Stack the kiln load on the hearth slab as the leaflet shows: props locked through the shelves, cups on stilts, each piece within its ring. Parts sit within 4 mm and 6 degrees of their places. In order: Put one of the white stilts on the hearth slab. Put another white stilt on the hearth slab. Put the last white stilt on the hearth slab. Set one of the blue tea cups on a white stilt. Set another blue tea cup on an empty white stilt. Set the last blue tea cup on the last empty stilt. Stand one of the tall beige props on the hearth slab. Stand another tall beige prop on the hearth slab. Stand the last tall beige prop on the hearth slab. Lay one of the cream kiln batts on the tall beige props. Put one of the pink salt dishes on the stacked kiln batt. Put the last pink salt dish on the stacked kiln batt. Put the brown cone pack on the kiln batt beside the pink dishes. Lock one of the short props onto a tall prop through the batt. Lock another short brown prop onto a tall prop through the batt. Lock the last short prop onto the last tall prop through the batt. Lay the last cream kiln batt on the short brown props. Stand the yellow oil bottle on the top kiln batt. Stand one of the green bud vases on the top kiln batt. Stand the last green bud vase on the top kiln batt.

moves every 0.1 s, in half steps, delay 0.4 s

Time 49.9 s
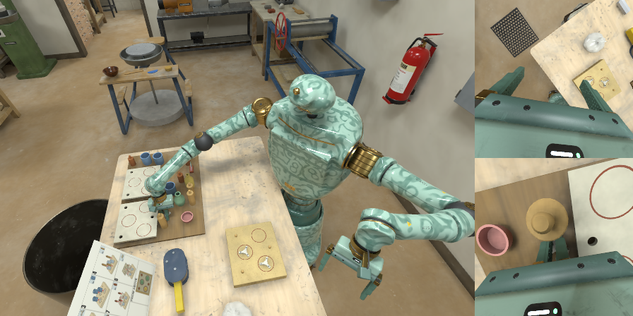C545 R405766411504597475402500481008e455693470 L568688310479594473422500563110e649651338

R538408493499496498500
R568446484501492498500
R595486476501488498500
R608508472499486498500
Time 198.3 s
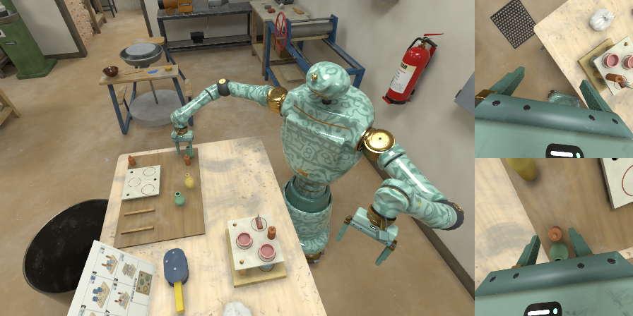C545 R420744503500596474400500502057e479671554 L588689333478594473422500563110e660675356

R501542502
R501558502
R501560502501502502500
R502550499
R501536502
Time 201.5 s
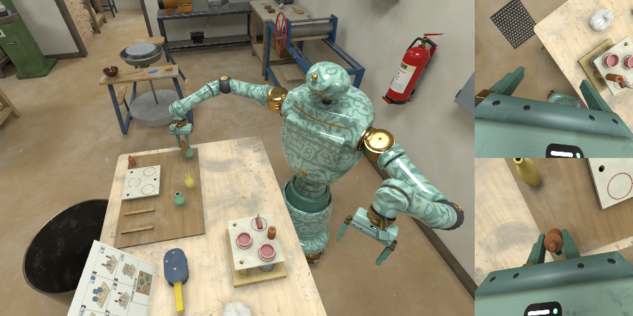C545 R419729503499597474400499503031e481668557 L588689333478594473422500563110e660675356

hold
B500500501
B500500510
B500501526
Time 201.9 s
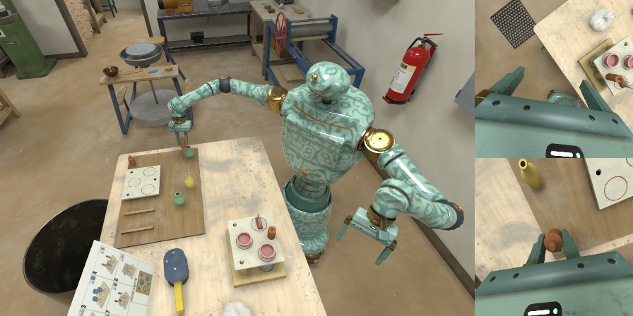C545 R419727503499597474400500502031e481668556 L588689333479594473422500563110e660675356

B501502542
B501502554
B501502561
B501502561
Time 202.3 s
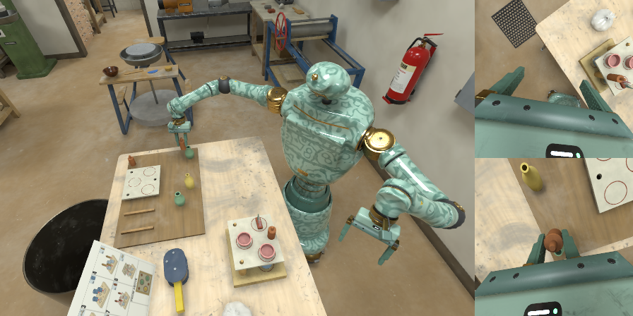C545 R419727497500597474400500498031e478668552 L593689332480594472420500560110e665675358

B500502556
B500501545
B500501528
hold
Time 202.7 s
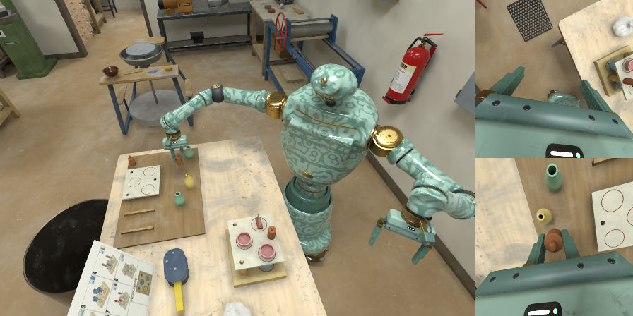C545 R420727463505597475402500481031e469668528 L621689332485594469411500545110e686675370

hold
hold
hold
R512480486
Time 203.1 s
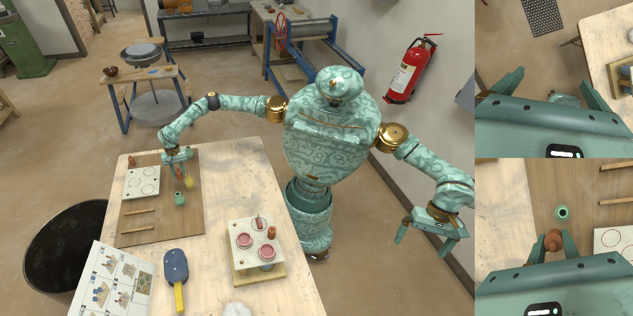C545 R423727446507597475404500472031e466668515 L635689334487594468407500537110e697675377

R526464467
R542470444
R557484425
R562492415500502500500
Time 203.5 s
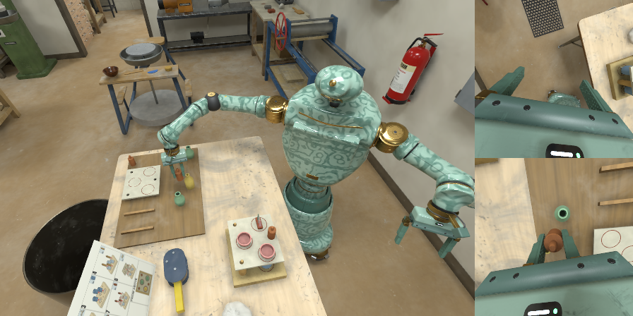C545 R424725445507597475404500472031e466668515 L635689334487594468407500537110e697675377

R562494415
R562494415
R563494416
R563494416
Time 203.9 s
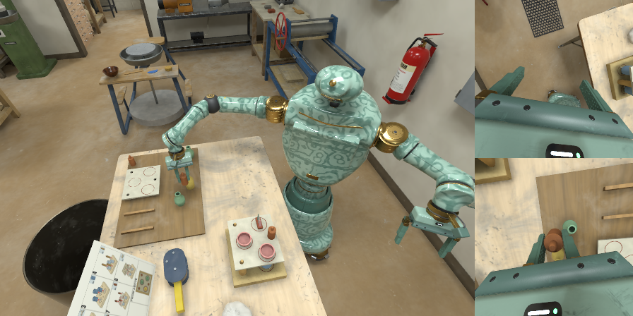C545 R433721432506597475404499473031e465668511 L635689334488594468407500537110e697675377

R563494416e498500430
R561494417500502500500e502496429
R563494416
R563496416
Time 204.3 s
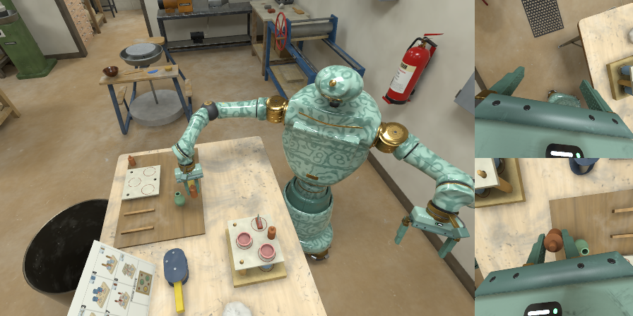C545 R447720413506597475404499473031e463670499 L635689334488594468407500537110e697675377

R563494416
R561494417
R561494417498502501500
R563494416
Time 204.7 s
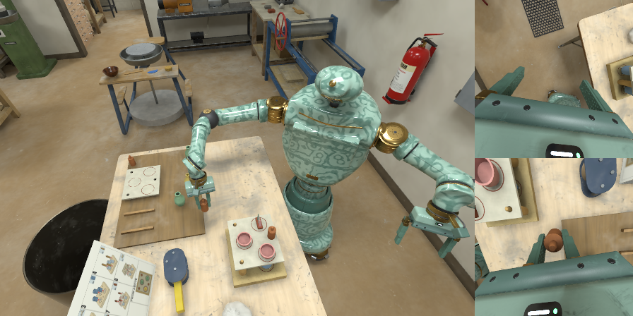C545 R462719392506597475403500474031e464670478 L635689334488594468407500537110e697675377

R563494416
R562496415
R562496415498502501500
R561496417
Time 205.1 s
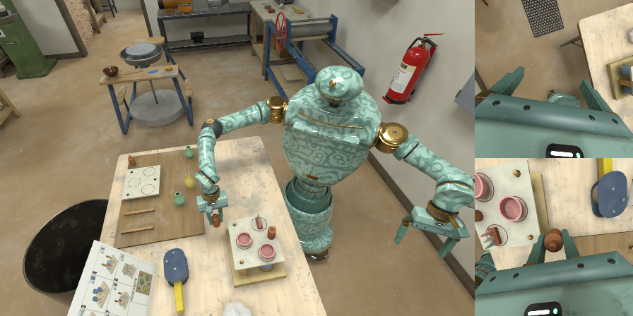C545 R474719376506597475403500475031e468670464 L635689334488594468407500537110e697675377

R557498420
R546498436
R532498455498502501500
R515498479
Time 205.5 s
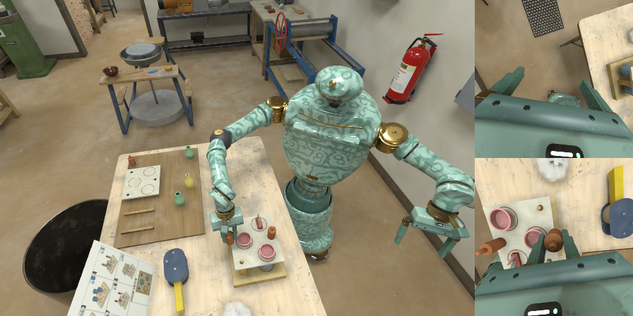C545 R488718357506597475403500476031e478670445 L635689334488594468407500537110e697675377

R503498495
hold
hold
hold
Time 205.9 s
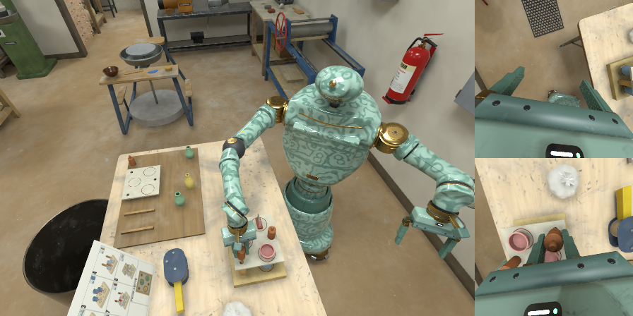C545 R497718344506597475403500477031e492669431 L635689334488594468407500537110e697675377

hold
R500498500
hold
R502498499
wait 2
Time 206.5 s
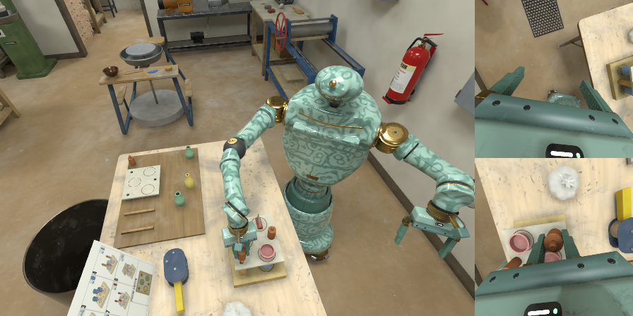C545 R497718344505597474403499477031e493669430 L635689334487594468407500537110e697676377

hold
R499520504
R500540506
R501544504e497518505
R501536502e501512502
R501528502
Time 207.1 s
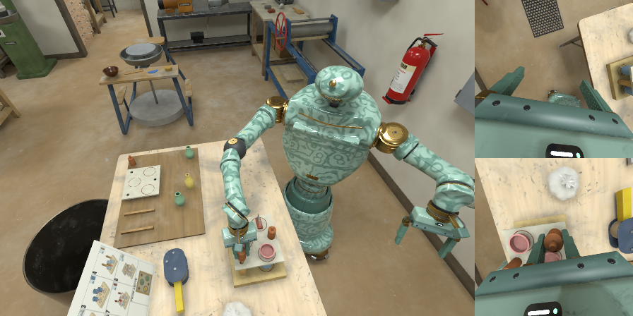C545 R497718344505596474403499477031e493670430 L635689334487594468407500537110e697675377

R501522502
R501512502
hold
hold
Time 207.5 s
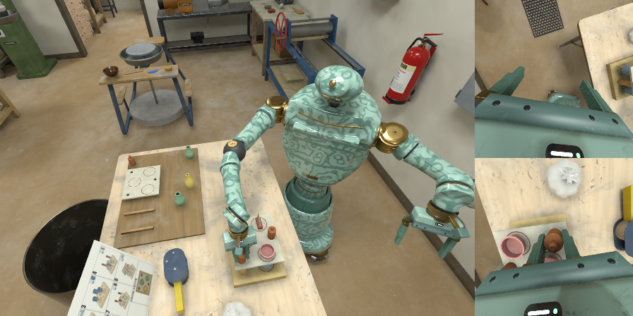C545 R497728344505597474403499477031e493674431 L635689334487594468407500537110e697675377

R499498502499500498516
hold
hold
hold
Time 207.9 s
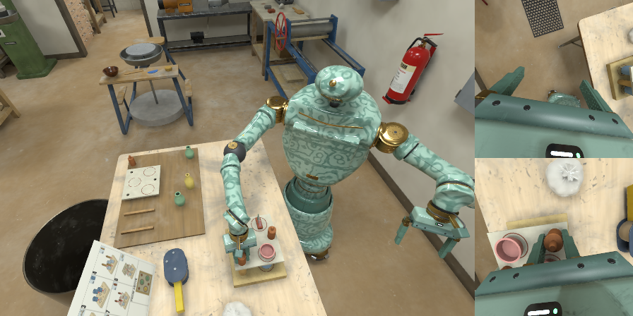C545 R497730345505596474403499477031e493674431 L635689334487594468407500537110e697675377

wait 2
R500474500
R502446499
R502422501
R501414502
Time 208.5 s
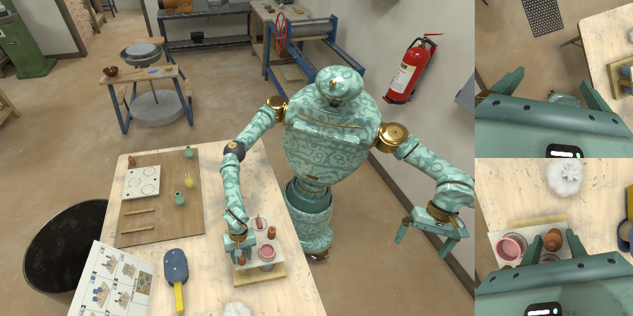C545 R497730345506596474403500477047e493675431 L635689334487594468407500537110e697675377

R498426501
R500448500
R501474502
R501490502
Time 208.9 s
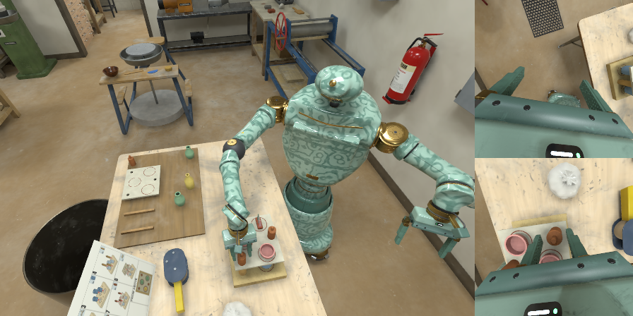C545 R497720345506596474403500477047e492670431 L635689334487594468407500537110e697675377

hold
hold
hold
B496499501
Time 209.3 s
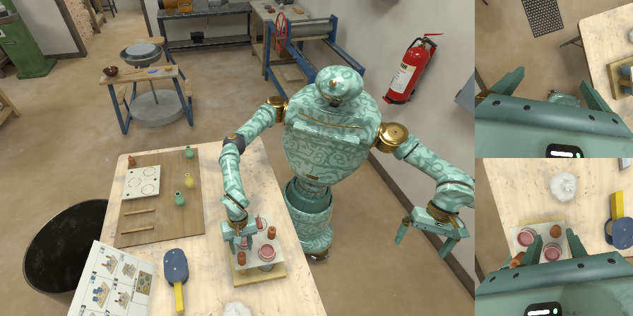C545 R497708345506596474403500477047e492664431 L635689334487594468407500537110e697675377

B488497501
B480495500
B472494500
B465492500
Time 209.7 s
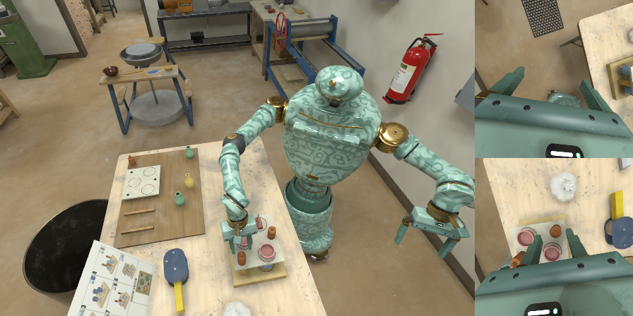C545 R497708345506596474403500477047e493664431 L635689334488594468407500537110e697675378

B458490500
B451488500
B445487500
B440486500
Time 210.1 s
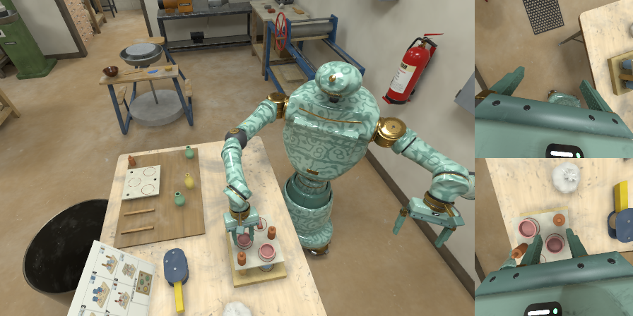C545 R499708354506596474403500477047e495664439 L638689344488594468407500537110e699675386

B437485501
B434484501
B433484500
B432484500
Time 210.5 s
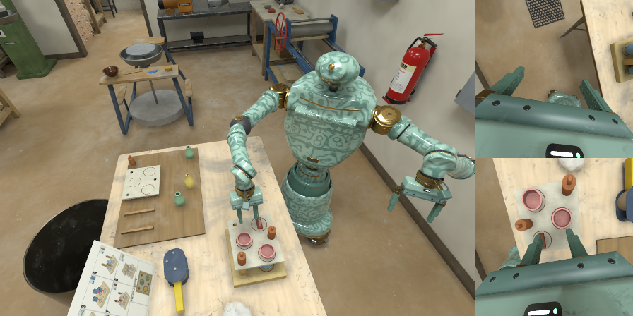C545 R505708380506596474403500477047e501664467 L644689370487594468407500537110e705675413

B432484500
B433485500
B437485501
B441486501
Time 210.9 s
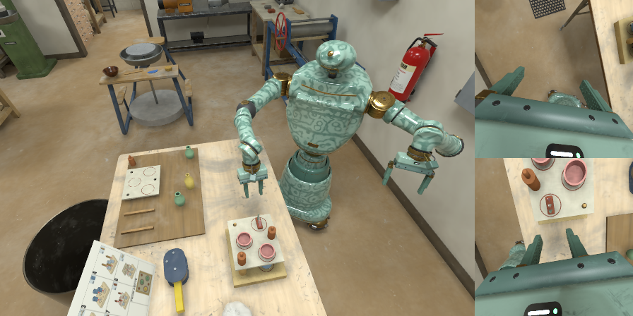C545 R511708406506596474403500477047e506664488 L650689395488594468407500536110e710675435

B445487500
B450488500
B456490500
B464492500
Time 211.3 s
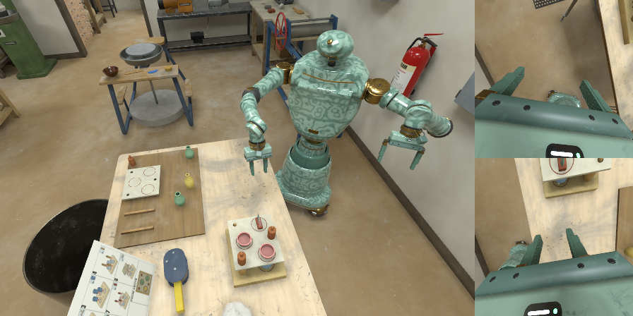C545 R518708434506596474403500476047e513664517 L657689424488594468407500536110e717675465

B471493500
B479495500
B487497500
hold
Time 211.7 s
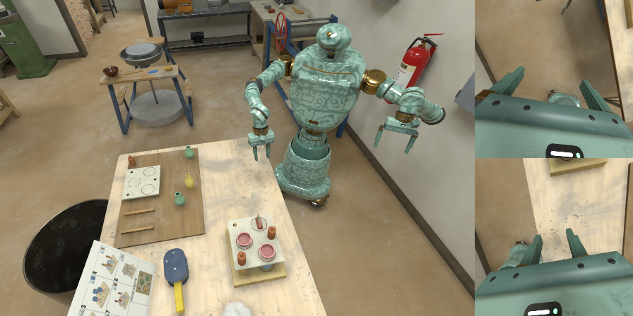C545 R524708457506596474403500476047e519664543 L662689447488594468407500536110e724675491

hold
hold
hold
hold
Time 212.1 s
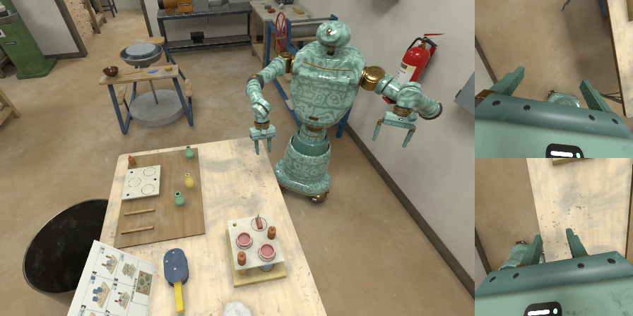C545 R525708464506596474403500476047e520664549 L663689453488594468407500536110e725675497

hold
hold
hold
B499496500
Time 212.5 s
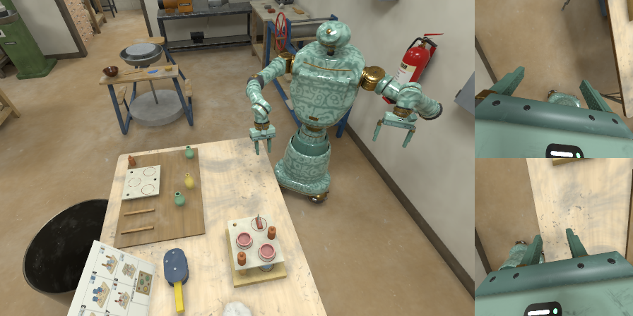C545 R525708463506596474403500476047e520664549 L663689453488594468407500536110e725675497

B498489500
B498483500
B497476499
B496470499
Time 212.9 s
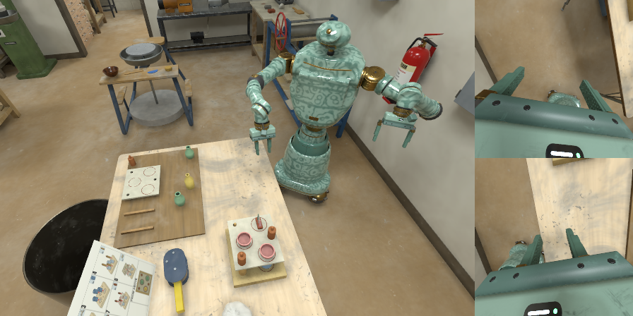C545 R525708463506596474403500476047e520664550 L663689453487594468407500536110e724675497

B495464500
B494458499
B493453499
B492448499
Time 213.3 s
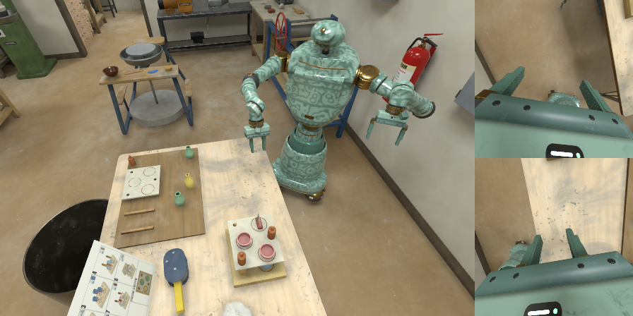C545 R516708469506596474403500477047e511664555 L654689459487594468407500536110e716675503

B492445499
B492442499
B492439499
B491438499
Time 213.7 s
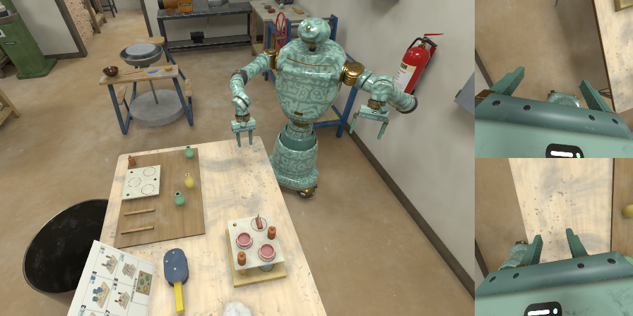C545 R498708481506596474403500477047e494664568 L637689470487594468407500537110e698675514

B491437499
B491437499
B491437499
B492439499
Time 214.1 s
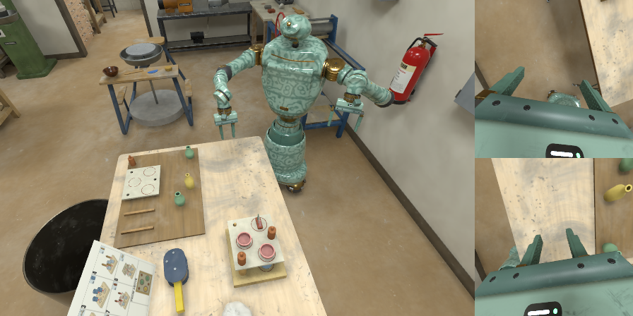C545 R479708495506596474403500477047e478664579 L617689483487594468407500537110e682675525

B492442499
B492445499
B493449499
B493454499
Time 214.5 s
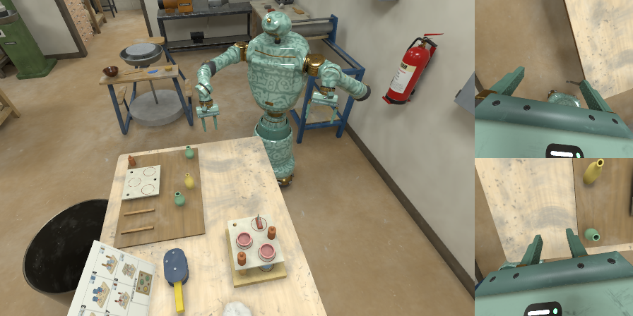C545 R453708513506596474403500477047e449664599 L591689501487594468407500537110e653675544

B494458499
B495464499
B496470499
B497476500
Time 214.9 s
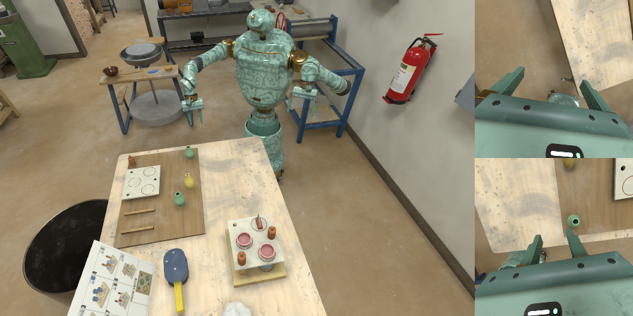C545 R436708525506596474403500478047e434664609 L574689513487594468407500538110e638675554

B497483500
B498490500
hold
hold
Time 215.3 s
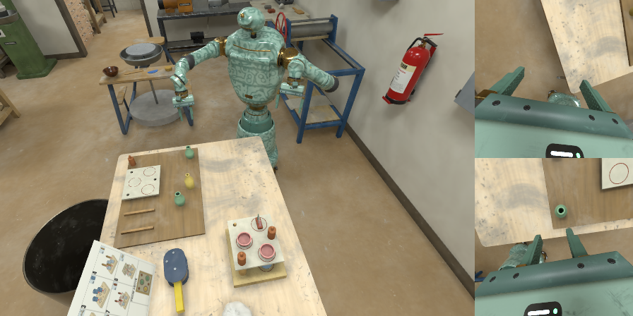C545 R422708534506596474402500478047e419664620 L560689522487594468407500538110e623675565

hold
hold
hold
hold
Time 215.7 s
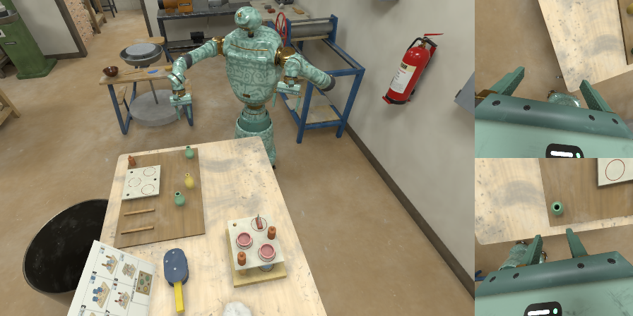C545 R420708536506596474402500478047e417664622 L558689523487594468407500538110e621675566

B501499500
B503498500
B504498500
B505497500
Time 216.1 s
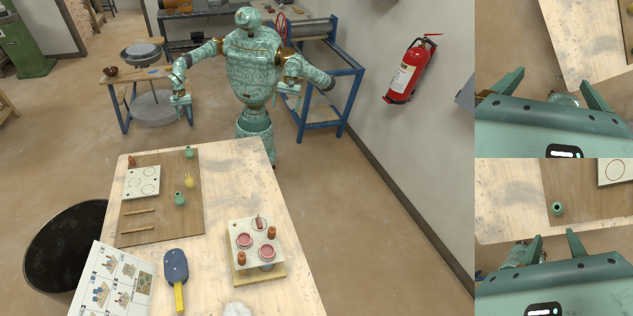C545 R420708536506596474402500478047e417664622 L558689524487594468407500538110e621675566

B506496500
B508496500
B509495500
B510494500
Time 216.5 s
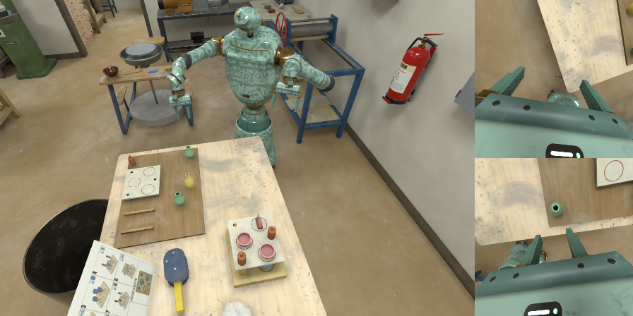C545 R418708535506596474402500478047e415664621 L557689522487594468407500538110e619675565

B511493500
B512493500
B513492500
B515491500
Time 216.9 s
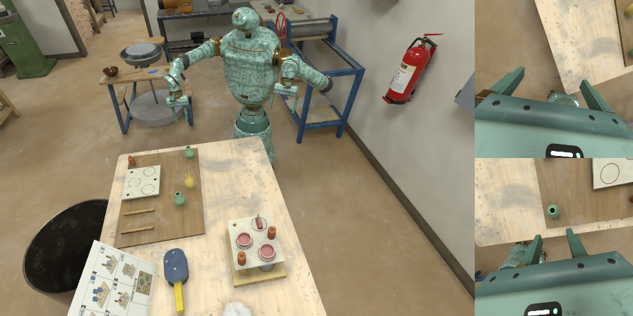C545 R415708532506596474402500478047e411664619 L553689520487594468407500538110e615675563

B516491500
B516491499
B517490499
B518489500
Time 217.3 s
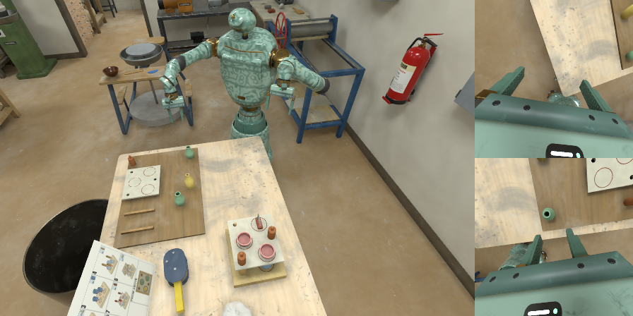C545 R410708529506596474402500478047e407664616 L548689517487594468407500538110e611675560

B519488500
B520488500
B521488500
B522488500
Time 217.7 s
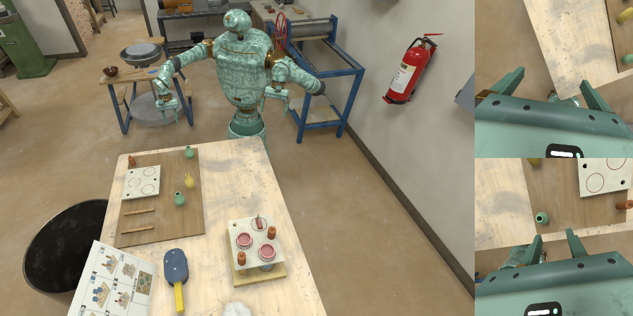C545 R402708524506596474402500478047e398664610 L540689512487594468407500538110e602675555

B522487500
B522486500
B523486500
B524487499
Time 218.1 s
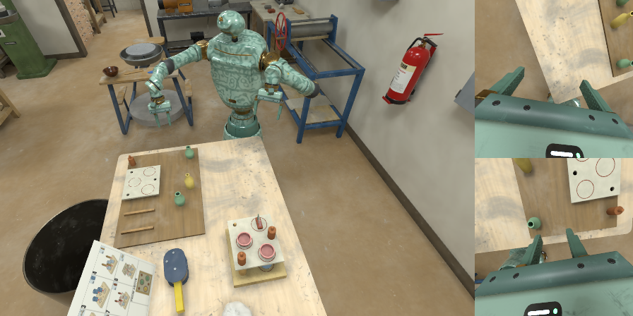C545 R393708519506596474402500478047e389664605 L531689506487594468407500538110e593675549

B524486499
B524485500
B524486500
B525486500
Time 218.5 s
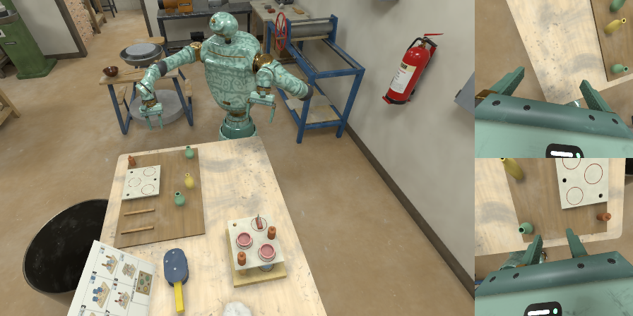C545 R382708513506596474402500478047e379664599 L520689500487594468407500538110e583675542

B525485500
B526485500
B525485499
B525485499
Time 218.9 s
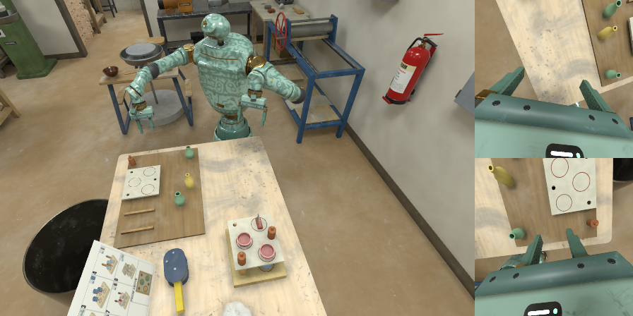C545 R372708506506596474402500478047e369664592 L510689493487594468408500538110e572675536

B525485500
B525485500
B525486500
B525486500
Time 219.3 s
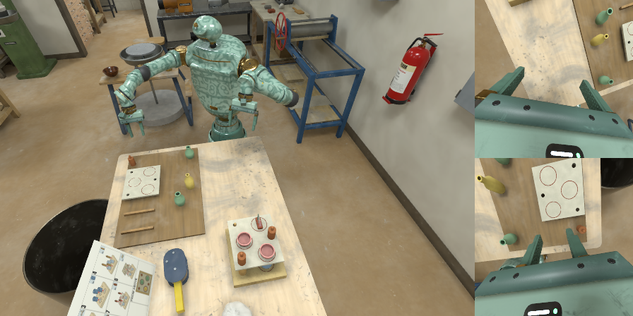C545 R360708499506596474402500478047e358664585 L499689486487594468408500538110e561675529

B524486500
B523486500
B523486499
B523486499
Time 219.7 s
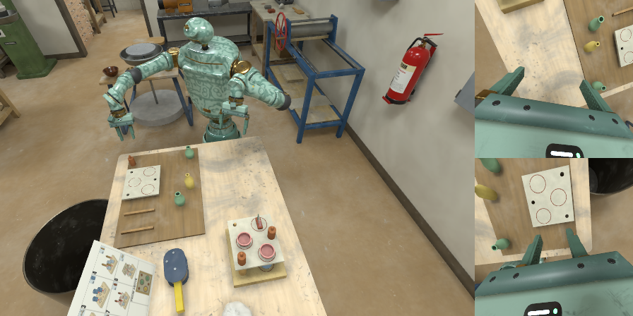C545 R351708493506596474402500478047e350664580 L489689480487594468408500538110e553675524

B523487500
B522487500
B521487500
B520488500
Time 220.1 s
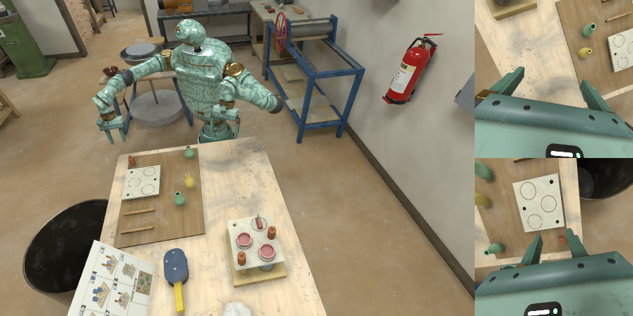C545 R339708486506596474402500478047e337664572 L477689473487594468408500538110e540675515

B519489500
B518489500
B518489500
B517490500
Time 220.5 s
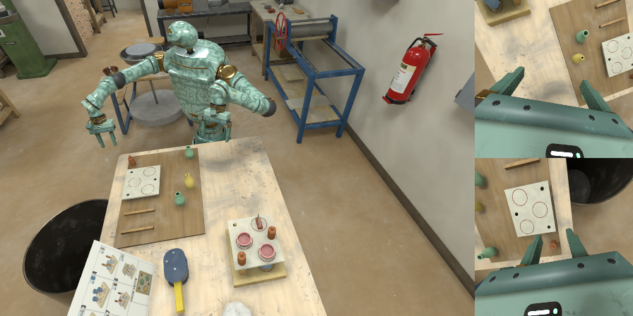C545 R330708480506596474402500478047e327664567 L468689467487594468408500538110e531675510

B516491499
B515492499
B514492500
B513492500
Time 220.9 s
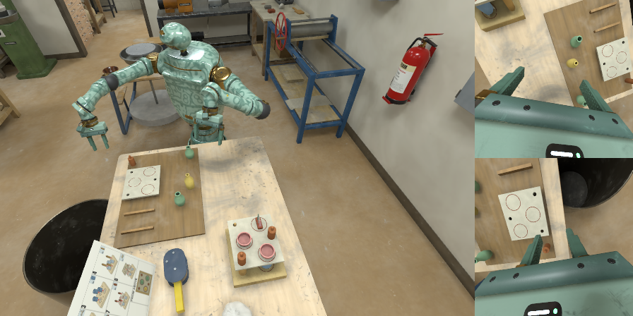C545 R322708476506596474402500478047e320664562 L460689462487594468408500538110e523675505

B512493500
B510494500
B509495500
B508495500
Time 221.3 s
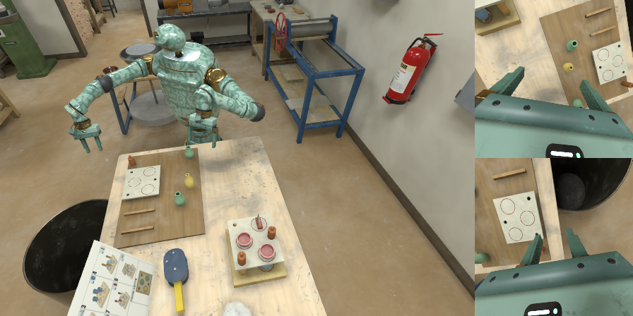C545 R317708472506596474402500479047e315664559 L455689459487594468408500538110e518675502

B507496500
B506497500
B505497500
B503498500
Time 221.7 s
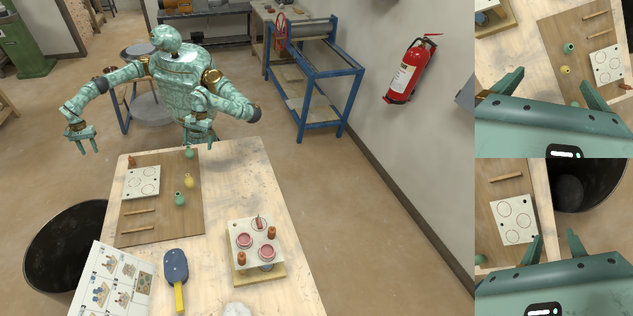C545 R313708470506596474402500479047e310664556 L451689456487594468408500538110e514675499

B502499500
hold
hold
hold
